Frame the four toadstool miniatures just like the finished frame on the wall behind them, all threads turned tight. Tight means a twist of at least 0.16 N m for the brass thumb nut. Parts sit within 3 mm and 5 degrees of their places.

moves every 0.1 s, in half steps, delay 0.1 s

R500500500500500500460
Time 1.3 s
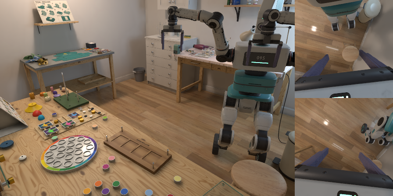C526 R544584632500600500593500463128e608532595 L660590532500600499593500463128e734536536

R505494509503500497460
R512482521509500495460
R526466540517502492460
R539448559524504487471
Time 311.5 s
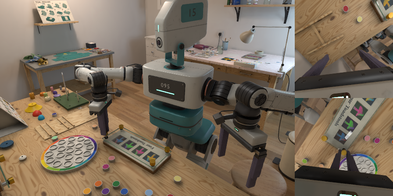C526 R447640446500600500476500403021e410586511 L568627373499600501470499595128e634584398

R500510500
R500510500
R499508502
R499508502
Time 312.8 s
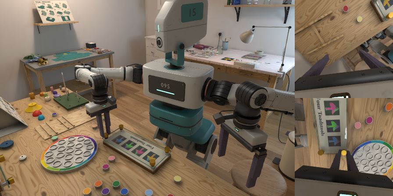C526 R447642447500600500408500461021e410585512 L568627373499600501470499595128e634584398

R498506499499606502500
R498506499500608500500
R498506499500608500500e502490501
R498506499499606502500
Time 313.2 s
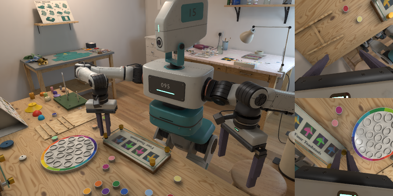C526 R447643447501600500405501531021e411583512 L568627373499600501470499595128e634584398

R498506499500606500500
R498506499500606500500
R498506499502606501500e503488499
R498506499502606501500
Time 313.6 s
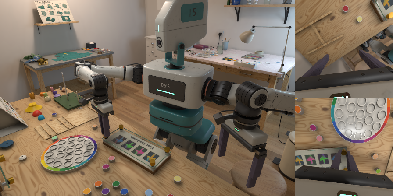C526 R447643447500600500456501590021e411581512 L568627373499600501470499595128e634584398

R498506499500608500500
R497506501500608500500
R497506501502606501500
R497506501502598501510e503488499
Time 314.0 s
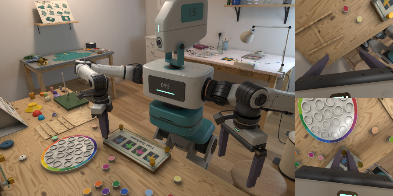C526 R447643446500600499535500594021e411580513 L568627373499600501470499595128e634584398

R497506501502562501509
R497506501502522501500
hold
hold
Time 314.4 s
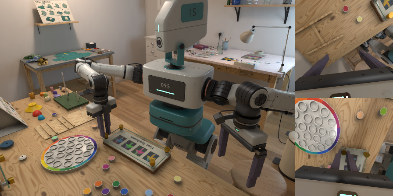C526 R447643446500600500567500575029e411578513 L568627373499600501470499595128e634584398

hold
R500500500500492500500
R500500500500454500500
R500500500500414500500
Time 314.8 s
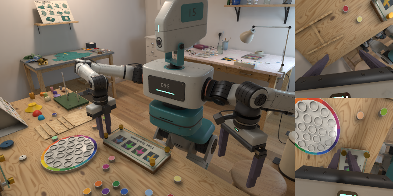C526 R447643446500600500554500584030e411579513 L568627373499600501470499595128e634584398

R500500500500398500500
R500502500500394500500e498508499
R500502500500392500500
R500500500500392500500
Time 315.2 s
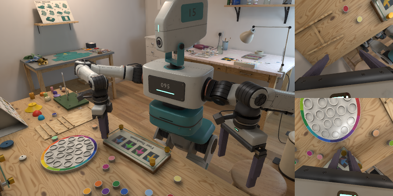C526 R447644446500600500477500597030e411581512 L568627373499600501470499595128e634584398

R500500500500394500500
R500500500500394500500e500504500
R500502500500392500500
R500502500500392500500
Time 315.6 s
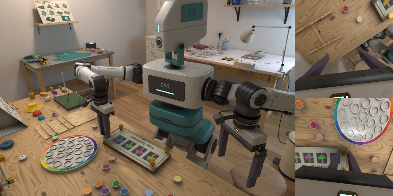C526 R447644447500600500419500558030e411583512 L568627373499600501470499595128e634584398

R500502500500394500500
R500500500500394500500
R500500500501392498500e498508499
R500502500501392498500
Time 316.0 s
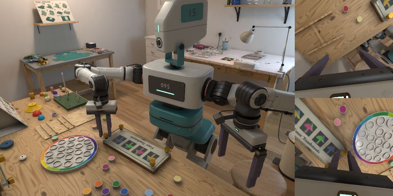C526 R447644447500600500402500480030e410586511 L568627373499600501470499595128e634584398

R500502500500394500500
R500502500500394500500
R500500500500392500500e500502500
R500502500500392500500
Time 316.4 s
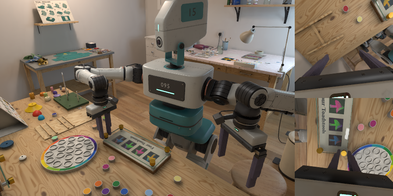C526 R447644447500600500457500410030e410587511 L568627373499600501470499595128e634584398

R500500500500394500500
R500500500500394500500
R500502500500392500500
R500502500500392500500e501502498
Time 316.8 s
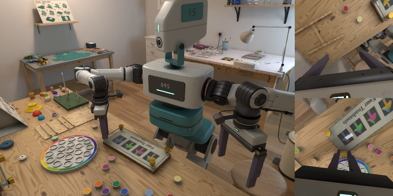C526 R447644447500600500537500407030e410590511 L568627373499600501470499595128e634584398

R500500500500394500500
R500500500500394500500
R500502500500394500500
R500502500500394500500
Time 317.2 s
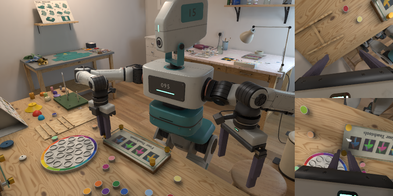C526 R447645447500600500589500454030e410591511 L568627373499600501470499595128e634584398

R500500500500392500500
R500500500500400500500e501498498
R500500500499438502500
hold
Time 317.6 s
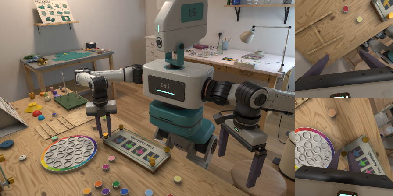C526 R447645446500600500595500530030e410591511 L568627373499600501470499595128e634584398

R500502500500498500500
R500502500502500501482
R500500500
hold
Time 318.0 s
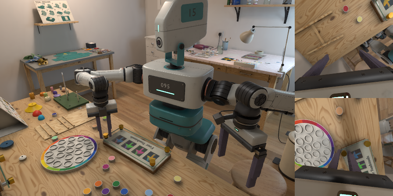C526 R447645446500600500595500532030e410591510 L568627373499600501470499595128e634584398

hold
hold
hold
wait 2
R500500500498546499500
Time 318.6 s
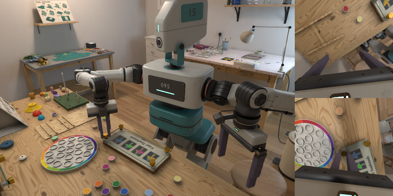C526 R447645446499600500595500531021e410591510 L568627373499600501470499595128e634584398

R499500502498592499500
R499500502500606500500
R499500502500606500500
R500500500500606500500
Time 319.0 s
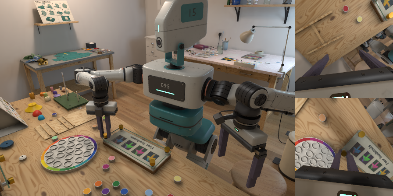C526 R447645446500600499591500458021e410591511 L568627373499600501470499595128e634584398

R500500500501608498500e501486503
R499500502501608498500
R497500501500606500500
R497500501500606500500
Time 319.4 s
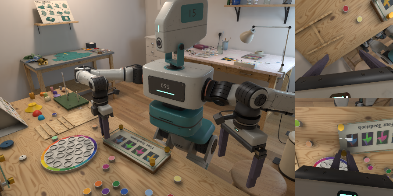C526 R447645446500600500531500405021e410589511 L568627373499600501470499595128e634584398

R497500501500608500500
R499500502500608500500
R499500502500606500500
R499500502500606500500e501486503
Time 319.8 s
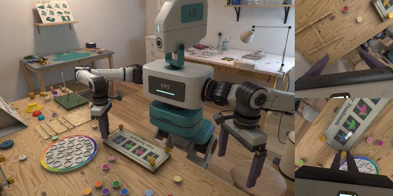C526 R447645446500600500461500408021e410588511 L568627373499600501470499595128e634584398

R499500502500608500500
R499500502500608500500
R497500501502606501500
R497500501502606501500
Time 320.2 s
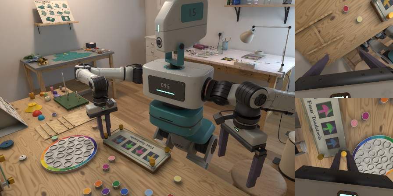C526 R447645446500600500403500476021e410586512 L568627373499600501470499595128e634584398

R497500501500606500500
R500500500500608500500e501488503
R500500500500608500500
R500500500500606500500
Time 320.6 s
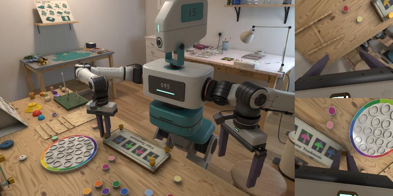C526 R447645447500600500411500546021e410584512 L568627373499600501470499595128e634584398

R499500502500606500500
R500500500500608500500
R500500500500608500500e502488501
R500500500500606500500
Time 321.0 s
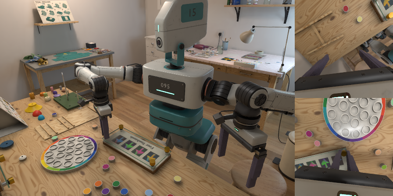C526 R447645447500600500483500599021e411582512 L568627373499600501470499595128e634584398

R500502500500606500500
R500502500500606500500e501490503
R500502500501600498510
R500500500500562500509
